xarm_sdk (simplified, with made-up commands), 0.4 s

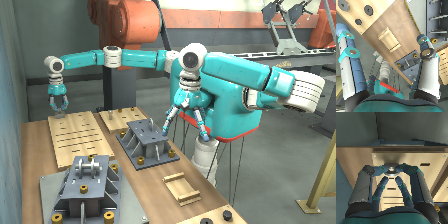R 607 -431 55, 0 0 -100, -58 81 0, 26, tips 0 -20 123, 20 0 123, 0 20 123, -20 0 123. L 428 277 240, 1 -1 -100, 100 -4 1, 126, tips 0 71 123, 95 0 110, 0 -72 123, -90 0 114. Base. Camera 903 790 616, -56 -71 -43, -80 59 7
right.set_servo_cartesian([606.7, -430.6, 55.4, 180.0, 0.3, -144.3])
right.set_gripper_position(178)
right.move_thumb(0.0, -19.9, 123.1)
right.move_index(20.0, 0.0, 123.4)
right.move_middle(0.0, 19.9, 123.3)
right.move_ring(-19.7, 0.0, 123.2)
left.set_servo_cartesian([428.0, 277.2, 240.1, 179.3, 0.4, 87.9])
left.set_gripper_position(850)
left.move_thumb(0.0, 71.4, 123.1)
left.move_index(94.9, 0.0, 109.8)
left.move_middle(0.0, -71.8, 123.0)
left.move_ring(-89.9, 0.0, 113.9)
base.move(0.0, 0.0, 0.0)

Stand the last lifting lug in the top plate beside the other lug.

right.set_servo_cartesian([606.9, -429.5, 48.1, 180.0, 0.2, -144.3])
right.set_gripper_position(183)
right.move_thumb(0.0, -20.1, 123.1)
right.move_index(20.6, 0.0, 123.5)
right.move_middle(0.0, 20.5, 123.3)
right.move_ring(-20.3, 0.0, 123.2)
left.set_servo_cartesian([428.0, 277.4, 240.0, 179.3, 0.4, 87.9])
left.move_thumb(0.0, 72.3, 123.1)
left.move_index(97.2, 0.0, 107.5)
left.move_middle(0.0, -72.5, 123.6)
left.move_ring(-93.5, 0.0, 110.3)
base.move(-0.1, 0.0, 0.0)
